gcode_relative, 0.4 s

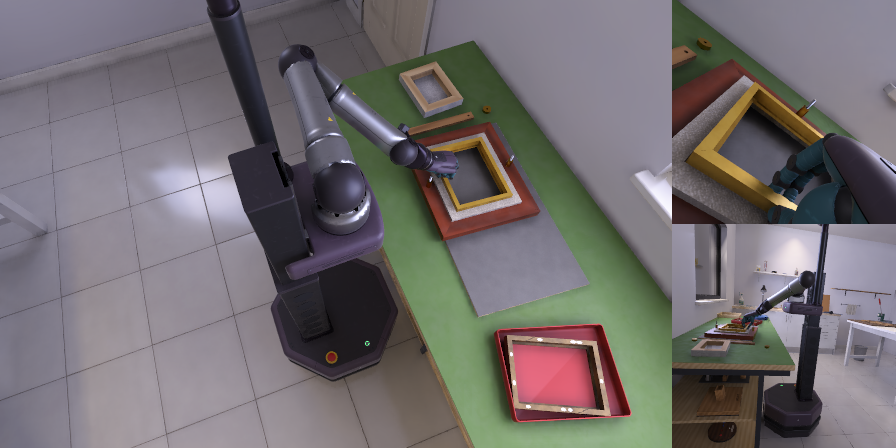R 434 113 885, 18 -4 -98, 98 -12 19, 5, tips 15 38 123, 25 57 126, 7 58 125, -10 43 56, -22 42 51. Base. Camera -83 -459 1989, 12 43 -90, 94 -35 -4

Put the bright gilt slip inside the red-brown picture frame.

G91 G1 X2.0 Y-0.1 Z-1.2 A0.6 B0.5 C-0.1 S0.0
